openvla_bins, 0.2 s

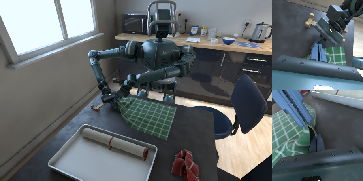R -148 128 1081, 50 80 -32, -81 31 -50, 2. L -138 57 1043, -55 56 62, 37 -50 78, 3. Base. Camera 705, 0 -84 -54

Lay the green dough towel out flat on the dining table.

128 128 128 128 128 128 0 130 133 130 128 128 128 14 128 128 128
